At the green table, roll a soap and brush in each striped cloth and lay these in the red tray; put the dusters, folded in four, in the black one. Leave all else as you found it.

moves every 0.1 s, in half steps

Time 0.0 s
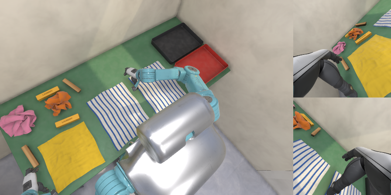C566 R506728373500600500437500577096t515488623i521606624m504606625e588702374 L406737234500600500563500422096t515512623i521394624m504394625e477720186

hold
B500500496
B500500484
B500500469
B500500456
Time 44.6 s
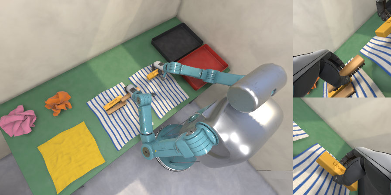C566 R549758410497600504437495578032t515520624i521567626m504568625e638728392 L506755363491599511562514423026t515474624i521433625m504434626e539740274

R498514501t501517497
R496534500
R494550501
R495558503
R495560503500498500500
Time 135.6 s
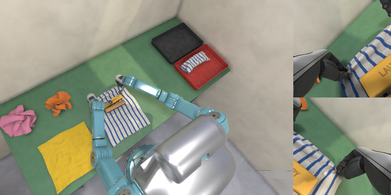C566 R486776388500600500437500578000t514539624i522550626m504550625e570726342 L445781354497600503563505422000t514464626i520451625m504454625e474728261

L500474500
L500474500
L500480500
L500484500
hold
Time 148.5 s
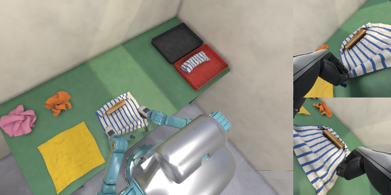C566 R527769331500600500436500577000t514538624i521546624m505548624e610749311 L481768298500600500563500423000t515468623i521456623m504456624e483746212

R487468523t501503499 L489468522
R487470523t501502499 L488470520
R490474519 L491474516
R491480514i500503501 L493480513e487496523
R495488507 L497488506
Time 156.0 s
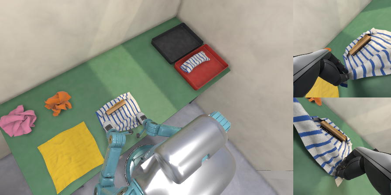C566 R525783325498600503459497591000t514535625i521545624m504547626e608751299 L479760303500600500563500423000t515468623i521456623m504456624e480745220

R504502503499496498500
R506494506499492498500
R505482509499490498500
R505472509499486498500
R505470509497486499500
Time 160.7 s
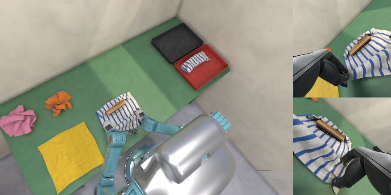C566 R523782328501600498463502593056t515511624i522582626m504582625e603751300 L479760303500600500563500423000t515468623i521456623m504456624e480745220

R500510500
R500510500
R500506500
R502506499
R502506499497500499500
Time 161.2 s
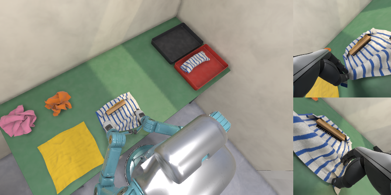C566 R523783328500600498464501593055t515511624i521582625m504582625e603751300 L479760303500600500563500423000t515468623i521456623m504456624e480745220

hold
Ri499501500
Rt500504500i500497500m500498500
Rt500510500i500492500m500492500
Rt500513500i500488500m500488500
Rt500511500i500488500m500488500
Rt500510500i500488500m500488500
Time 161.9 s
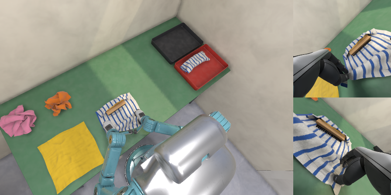C566 R523783328500600498464502593035t515523624i521574626m504571625e603751300 L479760303500600500563500423000t515468623i521456623m504456624e480745220

Rt500506500i500491500m500497500
Rt500502499i500496499m500499500
Rt501507498i499493498m500498499
Rt501508498i499493498m500496499
hold
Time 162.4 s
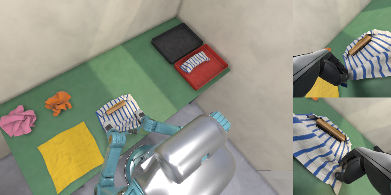C566 R523784328500600498464502593018t516532623i521564624m504565624e603751300 L479760303500600500563500423000t515468623i521456623m504456624e480745220

hold
Rm500498500
Rt500501500i500498500
Rt500501500
R501504497503500501500t500502500i500497500m500499500
R501506497505500502500m500498500
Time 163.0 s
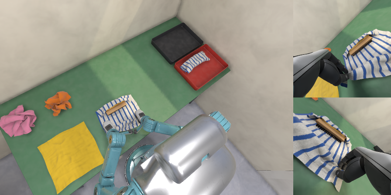C566 R523784328500600499464501593010t516536622i521561624m504562624e604751300 L479760303500600500563500423000t515468623i521456623m504456624e480745220

hold
Rt500502500i500497500
Rm500499500
Rm500499500
Rt499502499i500497499m500498500
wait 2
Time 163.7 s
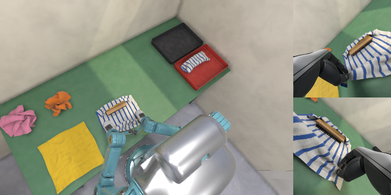C566 R523784328499600501464499593003t516539622i521557624m504558624e604751299 L479760303500600500563500423000t515468623i521456623m504456624e480745220

Rt500501500m500499500
hold
hold
Rt500501500i500498500
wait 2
R502500499t500502500m500499500
R503494501i500497500
R500484504
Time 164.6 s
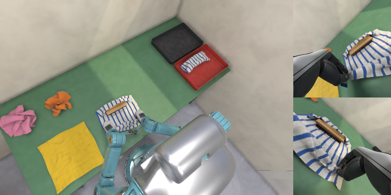C566 R523783328500600500464500593000t516541622i521555624m504557624e604751299 L479760303500600500563500423000t515468623i521456623m504456624e480746220

R500478504502496499500m500499500
R501476506502492499500t500502499i500498499m500498500e502498520
R502476508500486500500
R505478509497484499500i500498499
R505478509497484499500
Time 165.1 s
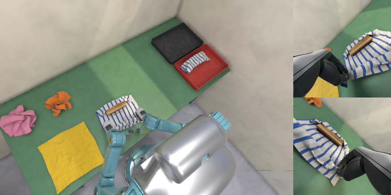C566 R524777330500600500454500589000t516541622i521555624m504555624e605751304 L479760303500600500563500423000t515468623i521456623m504456624e480745220

R504480507500486500500
R503486505500488500500
hold
R500498500500498500500
hold
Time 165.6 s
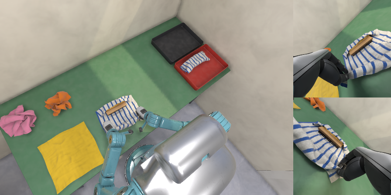C566 R524774331500600500448500586000t516541622i521555624m504555624e606750307 L479760303500600500563500423000t515468623i521456623m504456624e480745220

hold
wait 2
R498492508500496500500 L497498504
R495480516500494500500 L496496509
R493470524500490500500 L495494512
R490466528500488500500 L493492513
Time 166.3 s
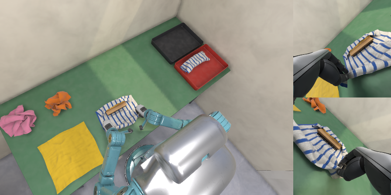C566 R523770334500600500444500583000t516541622i521555624m504555624e605750310 L478760305500600500563500423000t515468623i521456623m504456624e480745222

R489464531500488500500 L491492514
R489464531500488500500 L491492516
R488468532500490500500 L488490520
R484474534500494500500 L484486525
R479480536 L480484531
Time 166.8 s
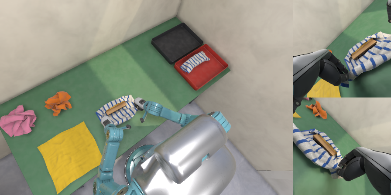C566 R520762343500600500437500578000t516541622i521555624m504555624e600748318 L475757309500600500563500422000t515468623i521456623m504456624e479744228

R475482538e473488530 L476482536
R475484538e477482542 L474480537
R477486537e483478548 L475480538
R477486537e481480540 L475482538
R475488538 L474486537
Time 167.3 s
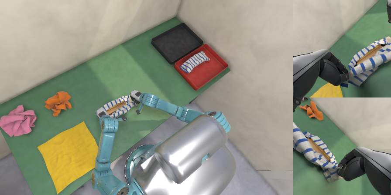C566 R514758352500600500437500577000t516541622i521555624m504555624e593743328 L469752318500600500563500423000t515468623i521456623m504456624e475741238

R474496537498500501500 L473496538500500500500
R476502536497500499500 L473504538499500498500
R478506535498500496500 L473510538496500497500
R477508533498500496500e482482526 L473512539e480478527
R477510533497500499500e489476535 L471514538499500498500e471472522
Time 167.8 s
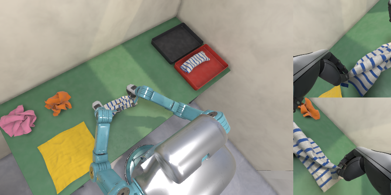C566 R507758362502600498437503577000t516541622i521555624m504555624e587739333 L461753330502600498563497423000t515468623i521456623m504456624e473736246

R478510535497500499500 L470514537498500496500e478474523
R479512532496500497500 L473518535498500496500e491480525
R480516527496500497500 L479524532496500497500e489482522
R483524523 L479532529e484480517
R483526523497500499500e491486514 L478534528497500499500e491482516
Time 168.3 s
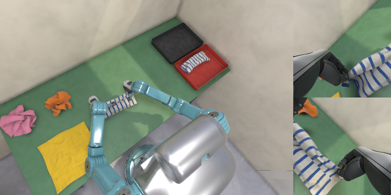C566 R502762370504600495437507577000t516541622i521555624m504555624e583735338 L454759339504600495563493423000t515468623i521456623m504456624e468730252

R485528522496500497500e492480523 L479536525498500496500
R487526523496500497500e489484517 L481536524498500496500
R487524518e488490507 L484530520
R489518513499500498500 L488522516499500498500
L493512508
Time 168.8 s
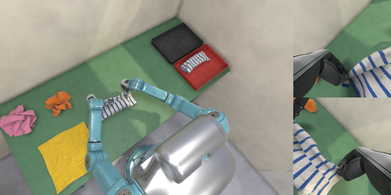C566 R498769375507599492437510577000t516541622i521555624m504555624e580732341 L450767344507599492563490423000t515468623i521456623m504456624e469727257

R499502503500500500500 L497504504
hold
hold
hold
R497504504 L499504503
R493508508 L497508506497500499500
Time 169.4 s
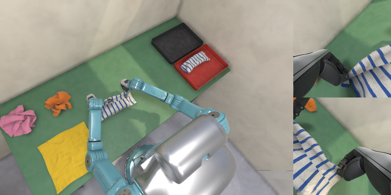C566 R498769376507599492437510577000t516541622i521555624m504555624e579731341 L449768345507599492563490423000t515468623i521456623m504456624e469727258

R491510512497500499500 L491512509
R490512515 L490516510
R489512517499500498500 L491518512499500498500
R486512517499500498500 L491516512
R488514516497500499500 L491516512497500499500
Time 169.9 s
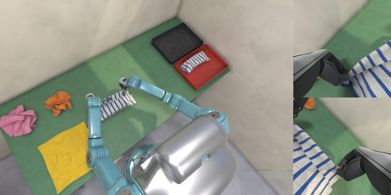C566 R495772379508599491437512577000t516541622i521555624m504555624e575729342 L447772348508599491563488423000t515468623i521456623m504456624e470724261

R490516515 L491518509
R491518514499500498500 L494520510
R492520511 L493520508
R492520511 L494522506
R494520510 L495520507
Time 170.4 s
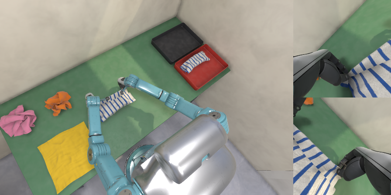C566 R493777383509599489438514577000t516541622i521555624m504555624e571727342 L445777350508599489563487423000t515468623i521456623m504456624e471722265

R495518507 L497516506
R497514506 L496512505
L496508502
hold
R500500500
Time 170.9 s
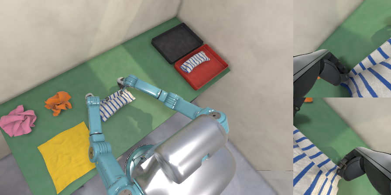C566 R492780384509599489437514577000t516541622i521555624m504555624e570726341 L444780351508599490563487423000t515468623i521456623m504456624e472721267

hold
L500500500
hold
R500502500 L497500504
R498502501 L497502506499500498500
R497504504 L493502508
R497504504 L493502508
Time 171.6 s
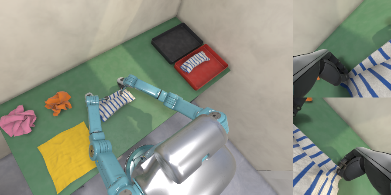C566 R491781384509599489438514577000t516541622i521555624m504555624e569726341 L443781352509599489563486423000t515468623i521456623m504456624e473720269

L494502510
R498502501 L495502507
hold
hold
hold
L500502500
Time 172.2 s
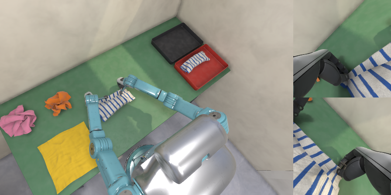C566 R491781385509599489437514577000t516541622i521555624m504555624e569725341 L442781354509599489563486423000t515468623i521456623m504456624e473717271

hold
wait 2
R499500503t500500501i500499500m500501500 L498500501t501496499i500501500m500497500
Rt499493502i500506501m500507501 L497500504t500501500i500490502m500487502
R497500504t499486502i500513501m500513501 L496500505t500506501i500479503m500478502
R496502505t499485501i500514501m500513501 L496500505t500509501i500477502m500481501
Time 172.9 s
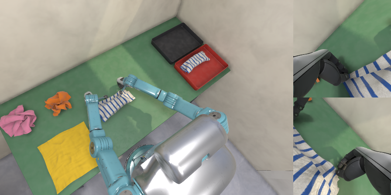C566 R491781385509599489438514577005t515538623i521557624m504558624e568725341 L442781354509599489563486423001t515468623i521453624m504449625e474716272

R494500506t500489501 L496500505t500507501i500482501m500485500
R493500508501500502500 L495498507503500501500i500490499
R492496511504500503500 L494498510504500503500
R490494515505500504500 L492496511505500504500
R486492517505500504500 L491492512505500504500
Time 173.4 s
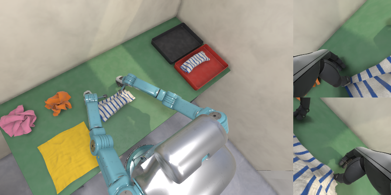C566 R489781388507599491437511577030t515524624i521569625m504569625e566723342 L440781356507599491563489423030t515476624i521431626m504431625e474714274

R486492517505500504500 L489492513505500504500e494488506
R487492514505500504500 L490494510505500504500e493488504
R491494512504500503500 L492496507504500503500e495492503
hold
hold
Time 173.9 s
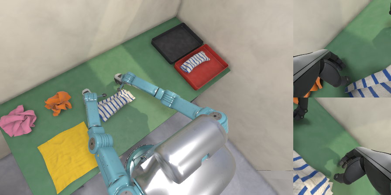C566 R486779391505600494437507577030t515524625i521569625m504569625e564721342 L438779359505600495563493423030t515476624i521431626m504430625e473711275

L500500500
hold
R500498500t500498500i500502500m500502500 L500498500
R500490500503500501500t500492500i500508500m500508500 L501490497501500502500
R501480497504500503500t500487500i500513500m500513500 L502480492504500503500
R502472495505500504500t500483500i500517500m500517500 L503472485505500504500
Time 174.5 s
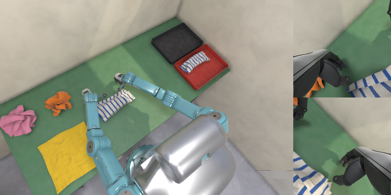C566 R486776391503600496437505577048t515516625i521579625m504579625e565722343 L438776358503600496563495423030t515476624i521431626m504430625e471714272

R501464490505500504500t500481500i500518500m500518500 L504466482505500504500
R500464487505500504500t500481500i500518500m500518500 L502464478505500504500
R498468480505500504500t500481499i500517500m500518500 L499466473505500504500
R494474467t500486498i500512499m500514500 L496474463
R492482456i500507499 L494480455
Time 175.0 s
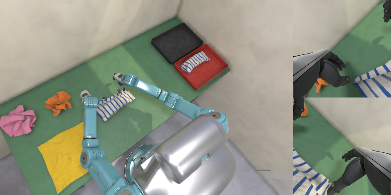C566 R485768385500600500437500578096t515489623i521604625m504605626e569726342 L438768350499600500563500423030t515476624i521431626m504430625e465721260

R490486451 L491482450
R489486449 L491484450
R488488448 L491486450
R489486449 L490484451
R490488451 L490484453e477502453
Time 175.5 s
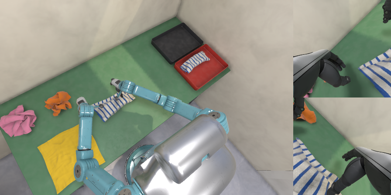C566 R482764372500600500437500578096t515487623i521606624m504607626e568729338 L436763337500600500563500423030t515476624i521431626m504430625e459725247

R490490451 L494488455e478500455
R494496455 L494492460
R498500462e502506492 L495496466
R500504466 L496498471
R499504469 L496500472
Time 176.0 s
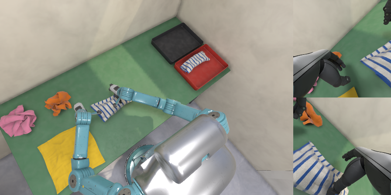C566 R481764361500600500437500578096t515487623i521606624m504607626e568731334 L434761327500600500563500423030t515476624i521431626m504430625e455725237

R498506467 L498502471
R501506468 L496500472
R502506470 L496500472
R500504470 L497500474
R499504473 L497500477
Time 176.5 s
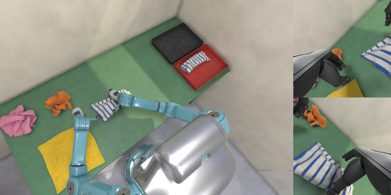C566 R481765352500600500437500578096t515487623i521606624m504607626e568733330 L434762320500600500563500423030t515476624i521431626m504430625e454726229

R500504479 L497500481
R501502488 L499500489
hold
hold
hold
R500508500500498500500t500505501i500495501m500495499
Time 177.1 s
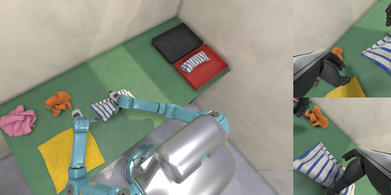C566 R481766350500600500437500577096t515487623i521606624m504607626e568734329 L433762318500600500563500423030t515476624i521431626m504430625e453726227

R501520497500496500500
R503530496500494500500t500505501m500495500
R502534495500494500500i500499500
R502536495500496500500
R501534497500496500500
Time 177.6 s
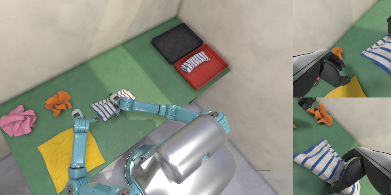C566 R481774349500600500433500574092t515493624i521600625m504601625e570736328 L433762318500600500563500423030t515476624i521431626m504430625e453726227

R502530499
R502526499
R500524500
R500522500
R500520500
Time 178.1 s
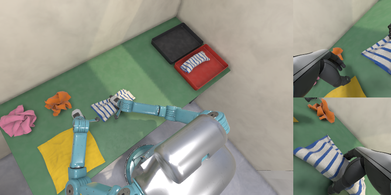C566 R482781349500600500433500574092t515493624i521600625m504601625e571737327 L433762318500600500563500423030t515476624i521431626m504430625e453726227

R500514500
R500508500
hold
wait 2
Rt500506500i500494500m500495500
R498500501
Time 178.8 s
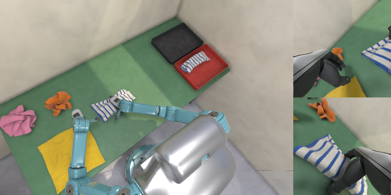C566 R482782349500600500433500574087t515496624i521598625m504599625e571738326 L433762318500600500563500423030t515476624i521431626m504430625e453726227

R496500502t500506500m500495500
Rt500505500i500494500m500495500
R499500503t500506500i500494500m500495500
R499500503t500506500i500494500m500495500
R497500504t500506500i500494500m500495500
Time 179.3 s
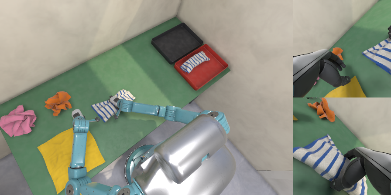C566 R481782350500600500433500574073t515504624i521591625m504593625e571737326 L433762318500600500563500423030t515476624i521431626m504430625e453726227

Rt500505500i500494500m500495500
Rt500505500i500494500m500495500
Rt500505500i500494500m500495500
Rt500501500i500494500m500495500
Ri500498500m500495500
hold
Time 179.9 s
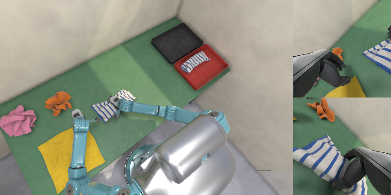C566 R481782350500600500433500574068t515504624i521586625m504588626e571737326 L433762318500600500563500423030t515476624i521431626m504430625e453726227

Rt500502500m500495499
hold
Rm500495500
Rt500509501i500495501m500498500
R500498500t501521500i500488500m500494500
R498490501t502531497i500481498m500490498
R497482504t502533496i499479498m500489498
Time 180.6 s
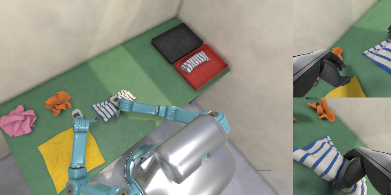C566 R481781350500600500433500574067t515504624i521586625m504587626e571737327 L433762318500600500563500423030t515476624i521431626m504430625e453726227

R497472504
R497466504
R496458502
R500452500500502500500e493490513
R502446499502504499500e493488513
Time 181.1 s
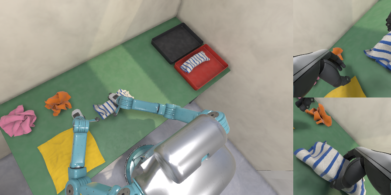C566 R480771351500600500433500575067t515505625i521586625m504587625e569735329 L433762318500600500563500423030t515476624i521431626m504430625e453726227

R504444500502506499500e491490509
R508444498500506500500e493492508
R510444497500504500500
R519448497500504500500
R528450496
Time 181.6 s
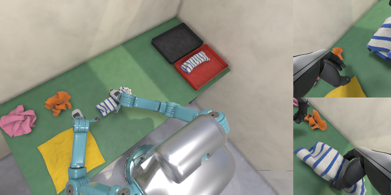C566 R484756350500600500437500578067t515505625i521586625m504587625e568733331 L433762318500600500563500423030t515476624i521431626m504430625e453726227

R535454497e518494525
R537456496e522486536
R530462497e518482538
R523472497e514482534
R512484498e507490521
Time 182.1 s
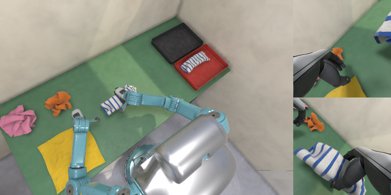C566 R491747349500600500437500578067t515505625i521586625m504587625e573730339 L433762318500600500563500423030t515476624i521431626m504430625e453725227

hold
hold
hold
hold
hold
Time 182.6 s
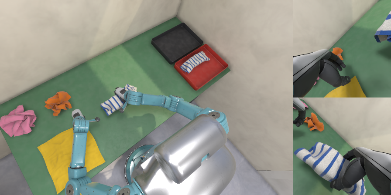C566 R492747349500600500437500578067t515505625i521586625m504587625e573730340 L433762318500600500563500423030t515476624i521431626m504430625e453726227

hold
hold
hold
hold
R515510503e519500510
R534522504e539508513
